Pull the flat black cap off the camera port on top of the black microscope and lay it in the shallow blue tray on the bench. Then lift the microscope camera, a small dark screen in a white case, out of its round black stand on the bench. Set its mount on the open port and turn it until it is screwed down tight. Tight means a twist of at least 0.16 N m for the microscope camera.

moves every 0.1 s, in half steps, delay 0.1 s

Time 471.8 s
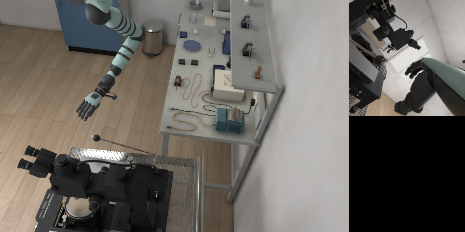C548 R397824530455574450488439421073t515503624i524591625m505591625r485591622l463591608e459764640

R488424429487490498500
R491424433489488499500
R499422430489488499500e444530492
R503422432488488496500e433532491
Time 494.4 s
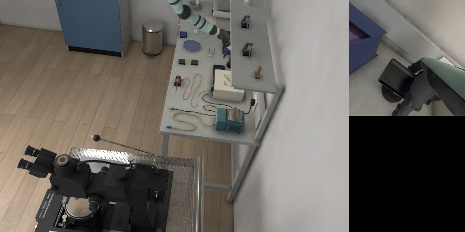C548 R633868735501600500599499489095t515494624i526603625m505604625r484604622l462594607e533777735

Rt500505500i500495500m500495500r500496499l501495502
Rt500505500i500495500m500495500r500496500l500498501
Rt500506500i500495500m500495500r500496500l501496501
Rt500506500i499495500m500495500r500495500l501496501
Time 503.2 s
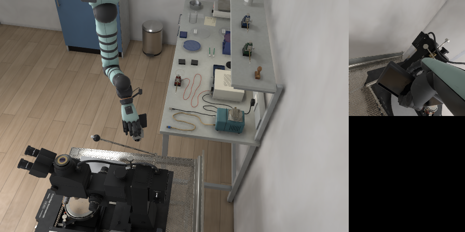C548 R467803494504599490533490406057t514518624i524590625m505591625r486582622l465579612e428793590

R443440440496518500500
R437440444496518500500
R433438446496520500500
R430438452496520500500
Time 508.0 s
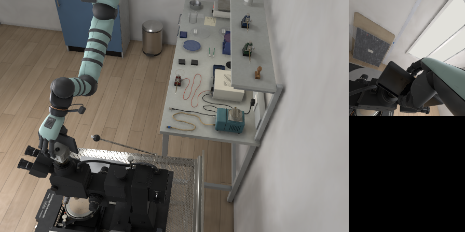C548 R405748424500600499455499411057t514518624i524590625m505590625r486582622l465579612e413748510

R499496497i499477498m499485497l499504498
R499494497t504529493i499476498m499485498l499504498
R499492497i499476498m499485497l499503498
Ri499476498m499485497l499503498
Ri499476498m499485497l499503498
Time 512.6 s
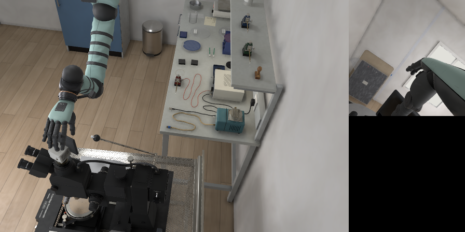C548 R417726418496588452490452413096t515488623i526606624m505606625r484606622l461600604e419759517

R499492502492498503500
R499498502
hold
hold
R503496490e522498496
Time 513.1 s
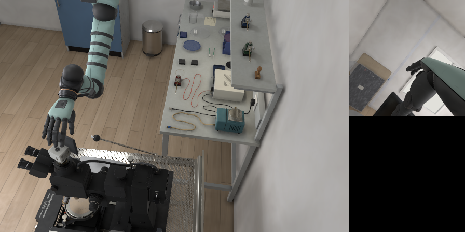C548 R416725419495586449491449415096t515488623i526606624m505606625r484606622l461600604e418760518

R504498484499498502500e539496493
R505504485e535496493
R500506487e513496496
R501504485e500494496
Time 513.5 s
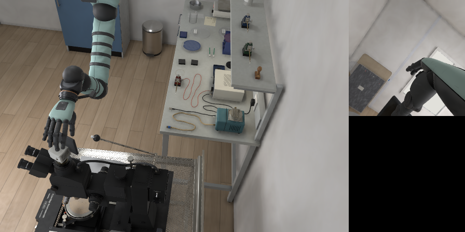C548 R418725416496586449492448415096t515488623i526606624m505606625r484606622l461600604e424759517

R499502484e496494496
R504502484
R502504479
R497502447
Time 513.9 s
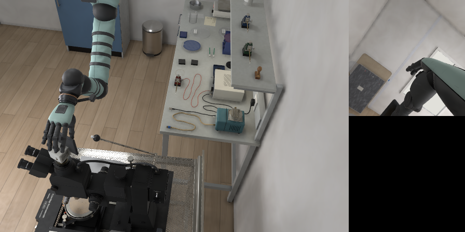C548 R418726412495586449493449415096t515487623i526606624m505606625r484606622l461600604e424757516

R486500417
R455498417500504500500t499502501
R424500437500510500500
R403500471497514501500
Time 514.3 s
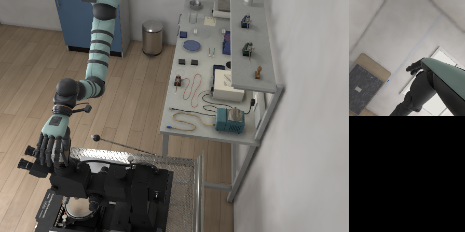C548 R411726396494586450491449414096t516487623i526606624m505606625r484606622l461600604e419747509

R395500508497516501500
R405500546500514500500t498500500
R429500574500512500500
R465502592500508500500
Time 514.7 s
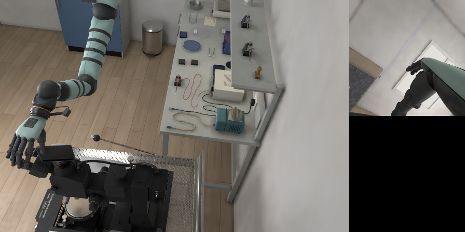C548 R390726401489586450481449416096t515490624i526606624m505606625r484606622l461600604e411751513

R500502594500504500500t499498499
R518502567500500500500
R526502533t501498499
R524500519502496501500
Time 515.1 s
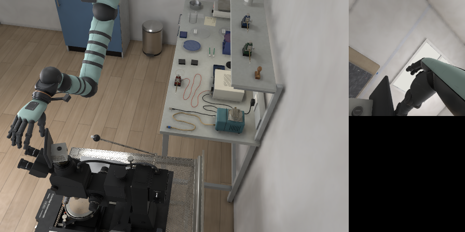C548 R390726417487585449480448417096t514488623i526606624m505606625r484606622l461600604e412759519

R527500518502496501500
R525500517501496498500t502500500
R525498517501496498500
R530498515500496500500e491508509
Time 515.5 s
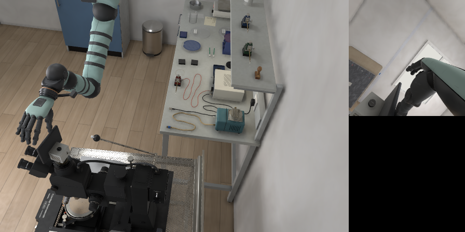C548 R396726421489586450482448416096t515487622i526606624m505606625r484606622l461600604e415761520

R561500504500490500500e497504505
R584502493500486500500e520500496
R575500484501488498500t502501501
R536502482501494498500t501501501
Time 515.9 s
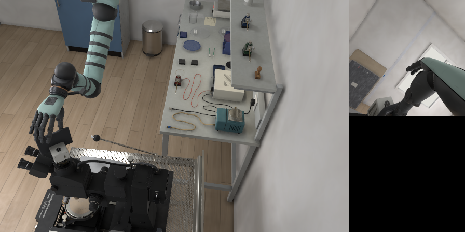C548 R410726422493586449489448415096t515487622i526606624m505606625r484606622l461600604e417762520

R520496479498496499500e525492490
R518498478500496500500e539492488
R516502481t500503501e534492490
R511504483500498500500e517494493
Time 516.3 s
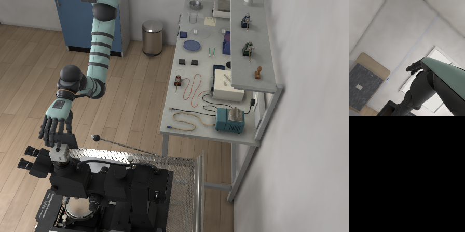C548 R415726417495586449491449415096t516486623i526606624m505606625r484606622l461600604e423760518

R512502481t499502501e503494495
R512500481499498502500e501494494
R513500473499498502500e500490491
R505502442500498500500t500503501
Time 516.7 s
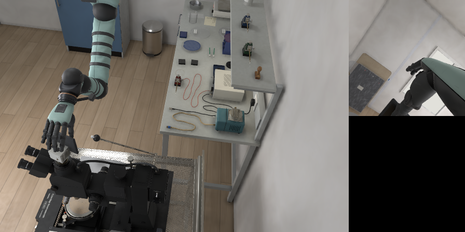C548 R418726413495586449493449415096t515487623i526606624m505606625r484606622l461600604e424758516

R488498413
R455498415498506499500
R425500435498510499500t500501500
R403500469499514502500t499500500
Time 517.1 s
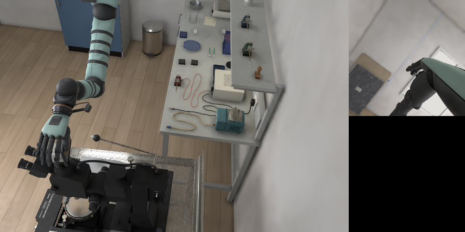C548 R412726396494586449491449414096t516489624i526606624m505606625r484606622l461600604e419747509

R395500503499516502500
R407502543498514499500t499498499
R426502572498512499500t499498499
R463502591500510500500t499497499
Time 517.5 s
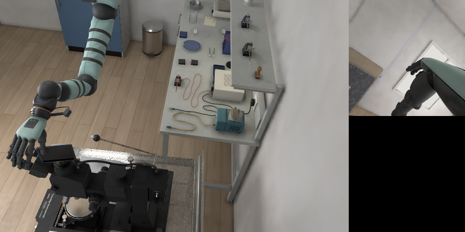C548 R391726400489586450482448416096t515490624i526606624m505606625r484606622l461600604e411751513

R494500591
R516502566
R522500536502498501500
R529500523502496501500t501499500
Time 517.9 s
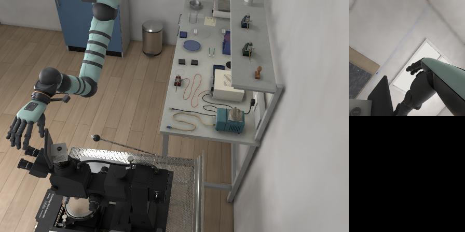C548 R390726417487585450479448417096t514488623i526606624m505606625r484606622l461600604e413759519

R525500522500496500500
R528498521501496498500t502500500e503510508
R530500520501496498500e490510511
R557502511502490501500e504508506
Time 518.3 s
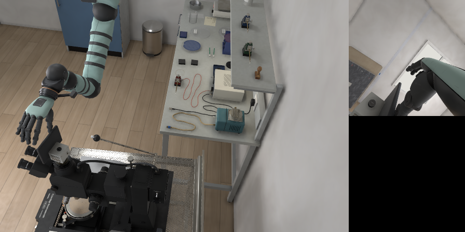C548 R396726421489586449482448416096t515488623i526606624m505606625r484606622l461600604e413762521

R589500500502486501500e525504499
R576500491501488498500e523498494
R535500488500494500500e509496496
R517498484498496499500
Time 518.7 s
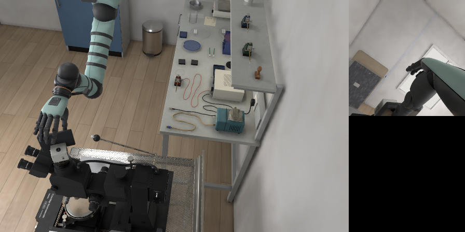C548 R410726422492586449489449415096t515487623i526606624m505606625r484606622l461600604e417762520

R518494482e518494491
R515496483498498499500t500502501e534494490
R513502487500498500500t500503501e539496493
R509506491t500504501e525496495
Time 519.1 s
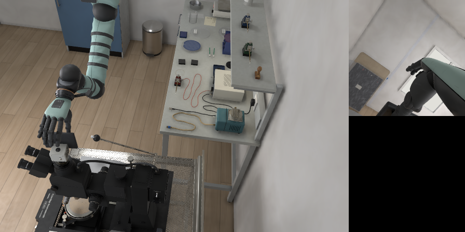C548 R414726418495585448491448415096t515486622i526606624m505606625r484606622l461600604e423760518

R508506488502498501500e509496496
R507502486t500503501e500496496
R512500486499498502500e500496496
R513500487e501498498
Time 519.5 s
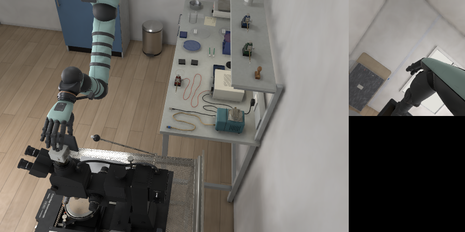C548 R416726416495586449492449414096t516488623i526606624m505606625r484606622l461600604e424759517

R513500479500498500500e499492493
R507500445500498500500
R492500413
R462498411498504499500
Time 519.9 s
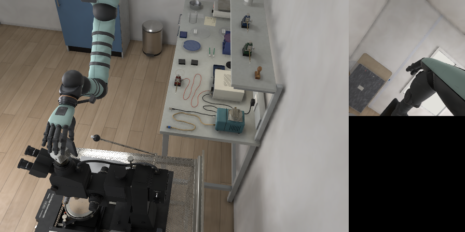C548 R418726406495586449493449414096t516488623i526606624m505606625r484606622l461600604e423753513

R430500429498510499500
R407500462498514499500t499501500
R396500497497516501500
R402502536499514502500
